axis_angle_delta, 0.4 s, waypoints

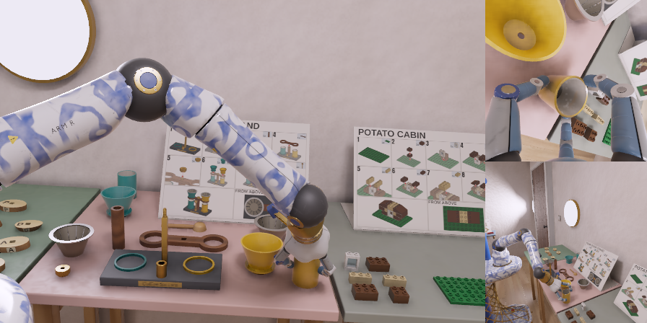R 423 -562 60, 63 -17 -75, 14 -94 32, 61, tips 0 -39 147, 34 19 147, -33 19 147. Base. Camera -418 -407 537, 95 0 -30, 1 -100 5

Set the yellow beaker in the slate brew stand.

position: -3.0 2.8 1.0; rotation: 0.00 0.02 1.00 2.0; gripper: 4.3; thumb: 0.0 0.7 -0.2; index: -0.7 -0.4 -0.2; middle: 0.6 -0.5 -0.2
base: 0.0 0.0 0.0
